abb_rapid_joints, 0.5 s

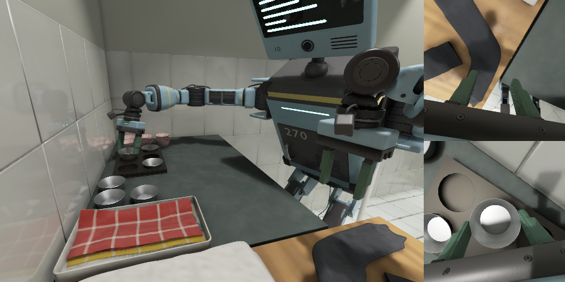R joints 120 55 -86 64 93 -76 -20, 650 -463 62, 23 12 -97, 48 -88 1, 77. L joints 128 55 -76 124 -78 103 -115, 421 237 163, 0 0 -100, -10 -100 0, 55. Torso joints 317. Base. Camera 836 367 357, -57 -77 -30, -81 59 3
T_ROB_R: MoveAbsJ [120.0,55.0,-86.4,64.2,92.7,-76.0,-19.9], vmax, fine, tool0;
T_ROB_R: g_MoveTo 76.9;
T_ROB_L: MoveAbsJ [127.7,54.9,-76.3,123.6,-78.1,103.0,-115.2], vmax, fine, tool0;
T_ROB_L: g_MoveTo 54.7;
Set_torso [317.4];
Set_base [0.0,0.0,0.0];

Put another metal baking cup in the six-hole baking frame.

T_ROB_R: MoveAbsJ [117.9,54.7,-87.3,63.8,92.8,-73.2,-20.3], vmax, fine, tool0;
T_ROB_R: g_MoveTo 73.5;
T_ROB_L: MoveAbsJ [127.2,55.0,-76.6,123.8,-78.5,102.7,-115.3], vmax, fine, tool0;
Set_torso [321.1];
